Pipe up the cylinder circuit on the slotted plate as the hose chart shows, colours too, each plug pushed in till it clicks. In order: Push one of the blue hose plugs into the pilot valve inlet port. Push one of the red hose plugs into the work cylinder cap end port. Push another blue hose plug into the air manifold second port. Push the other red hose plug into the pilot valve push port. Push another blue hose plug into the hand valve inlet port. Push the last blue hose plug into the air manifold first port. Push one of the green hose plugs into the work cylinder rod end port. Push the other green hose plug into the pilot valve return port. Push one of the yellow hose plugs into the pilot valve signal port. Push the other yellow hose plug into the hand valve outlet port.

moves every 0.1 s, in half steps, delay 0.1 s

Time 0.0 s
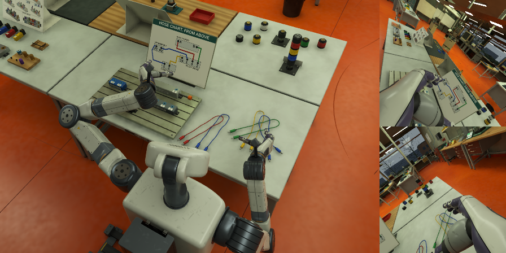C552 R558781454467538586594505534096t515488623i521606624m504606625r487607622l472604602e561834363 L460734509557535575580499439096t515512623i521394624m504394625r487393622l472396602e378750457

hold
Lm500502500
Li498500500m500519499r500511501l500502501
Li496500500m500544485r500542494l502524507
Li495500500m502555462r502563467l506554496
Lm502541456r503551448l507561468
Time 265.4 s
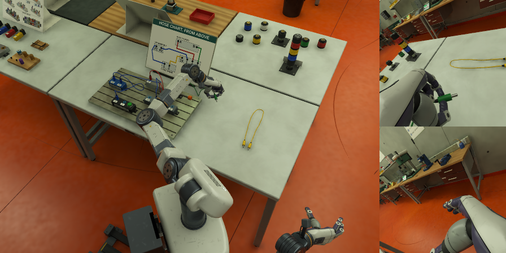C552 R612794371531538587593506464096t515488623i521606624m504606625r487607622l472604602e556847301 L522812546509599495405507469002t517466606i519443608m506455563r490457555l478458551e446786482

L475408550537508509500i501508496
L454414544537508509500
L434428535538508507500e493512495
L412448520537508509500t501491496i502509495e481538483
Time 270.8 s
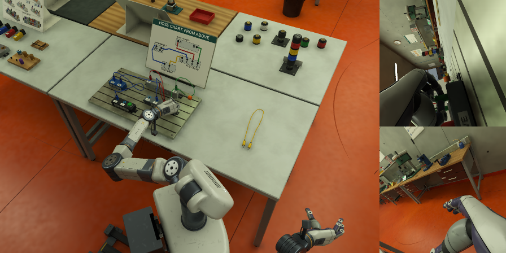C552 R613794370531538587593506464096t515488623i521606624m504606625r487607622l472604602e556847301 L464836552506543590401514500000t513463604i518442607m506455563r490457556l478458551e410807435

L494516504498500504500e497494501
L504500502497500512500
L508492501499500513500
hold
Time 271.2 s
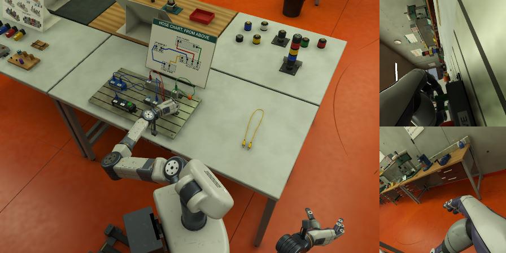C552 R613794371531538587593506464096t515488623i521606624m504606625r487607622l472604602e556847301 L464836552504544590401510500000t514463604i519442607m506455563r490457556l478458551e407801436

L504494500
L504496500
L504496500
L500500500
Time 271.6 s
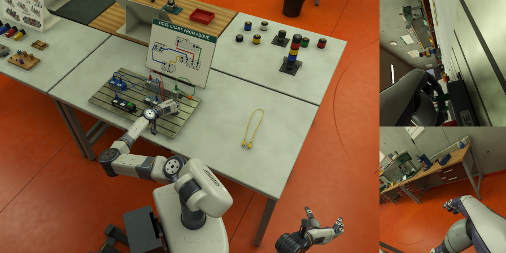C552 R612794371531538587593505464096t515488623i521606624m504606625r487607622l472604602e556847301 L464836552503543590400509500000t514463604i519442607m506455563r490457556l478458551e407800436

hold
hold
hold
L500500500
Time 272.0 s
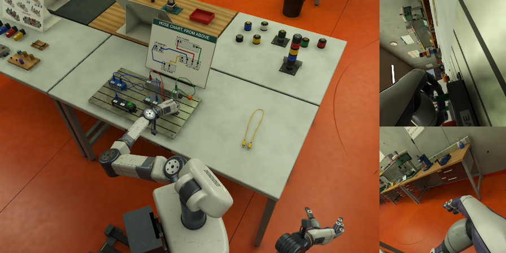C552 R612794371531538587593506464096t515488623i521606624m504606625r487607622l472604602e556847301 L464836552504543590400509500000t514463604i519442607m506455563r490457556l478458551e407801436

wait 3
Lt506476484i505525482
L502498501t503488493i503514493
L504496500t500501500i500501500
Lt500502500i500498500
L504496502t500504499i500496499
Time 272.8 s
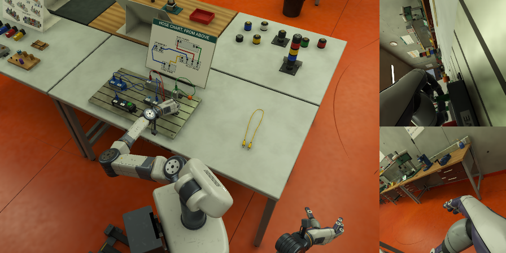C552 R612794371531538587593505464096t515488623i521606624m504606625r487607622l472604602e556847301 L464836552504543590400509500002t514465605i518441608m506455563r490457556l478458551e407800436

Lt501508501i500493499m500501503r500502502l500501502
Lt502508502i499493500m500502507r500501504
Lt503506501i499496500m500502507r500503504l501502505
Lt502501500m500500507r500501506l500501503
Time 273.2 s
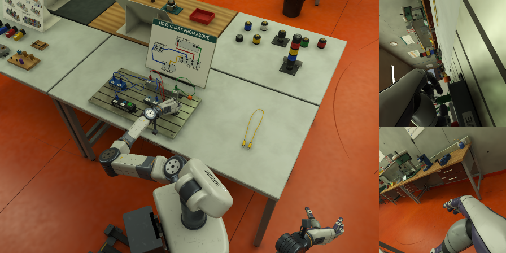C552 R613794371531538587593506464096t515488623i521606624m504606625r487607622l472604602e556847301 L465835552504543590400509500013t516474606i517434607m506457569r490459559l478459554e407800437

Lt501499500m500500505r500501503
L500500500r500500502l501502503
L500490489r500500502
L501474472l501501503
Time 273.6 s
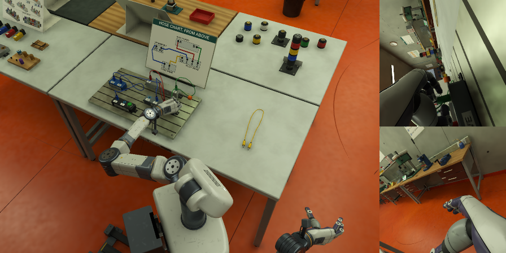C552 R613794371531538587593506464096t515488623i521606624m504606625r487607622l472604602e556847301 L465835552504543590400509500013t517473606i517434607m506457574r490460563l479462558e407799436

L507454457r500500502
L517434449498498499500r500500502
L529428451490498498500
L539432458480496496500
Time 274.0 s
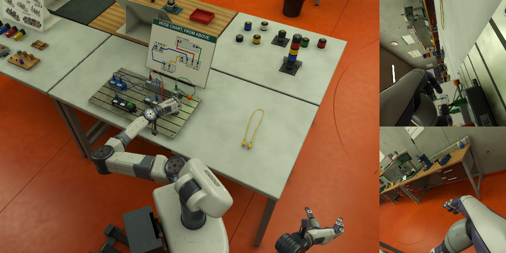C552 R612794371531538587593505464096t515488623i521606624m504606625r487607622l472604602e556847301 L467824543503545589400509498012t517473606i517434607m506457574r490460566l479461559e401782433

L553442466470494494500
L564454466466492493500
L575462464463492491500
L582472464463490491500
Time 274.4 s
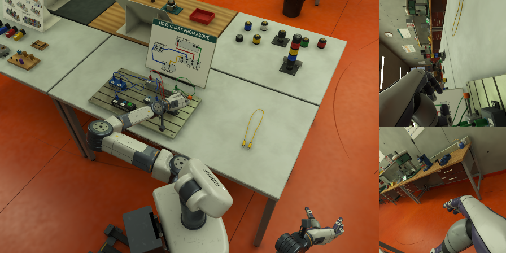C552 R613794371531538587593505464096t515488623i521606624m504606625r487607622l472604602e556847301 L479814535502564577401513491012t517473606i517434607m506457574r490460566l479461559e406749441

L585482466462490493500
L586494469462492493500
L586502469463492491500
L586506469463492491500
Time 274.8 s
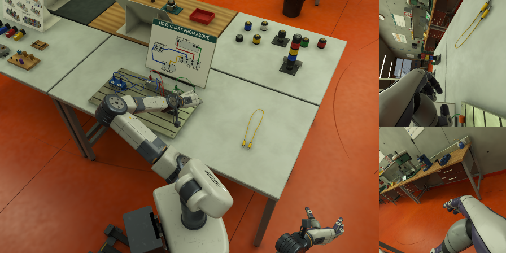C552 R613794371531538587593506464096t515488623i521606624m504606625r487607622l472604602e556847301 L496813528501582558403515481012t517473606i517434607m506457574r490460566l479461559e423728452

L586510469463490491500
L586512469463492491500
L586516470463492491500
L586518470463492491500
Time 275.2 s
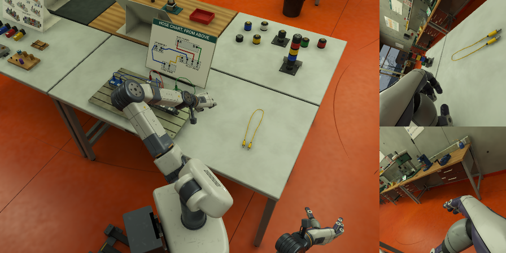C552 R613794371531538587593506464096t515488623i521606624m504606625r487607622l472604602e556847301 L514815520503594535405514471012t517473606i517434607m506457574r490460566l479461559e439720461

L583524471463490491500
L582526469463490491500
L582530469463492491500
L580532468463492491500
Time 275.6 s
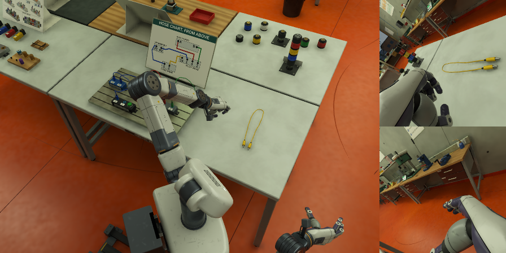C552 R613794371531538587593506464096t515488623i521606624m504606625r487607622l472604602e556847301 L530821513507599510408511462012t517473606i517434607m506457574r490460566l479461559e454720469

L578536469463492491500
L575540470463490491500
L571548469464490492500
L565554468464490492500
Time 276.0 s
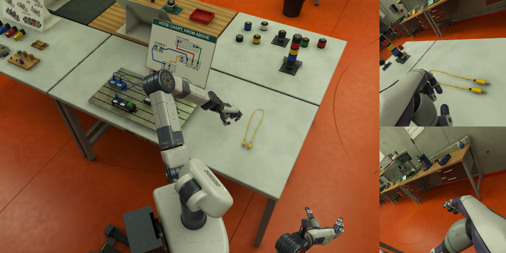C552 R613794371531538587593505464096t515488623i521606624m504606625r487607622l472604602e556847301 L546829506513598485411505454012t517473606i517434607m506457574r490460566l479461559e466726477

L554558473470494494500e529562540
L541558478478496495500e518566535
L527554483487496495500e510558528
L515546489e505546519
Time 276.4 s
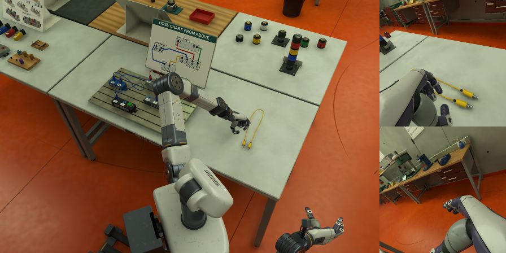C552 R613794371531538587593506464096t515488623i521606624m504606625r487607622l472604602e556847301 L555840501517594469413500451012t517473606i517434607m506457574r490460566l479461559e471738484

L507528494e502528512
L503512497e498516506
hold
L500500500
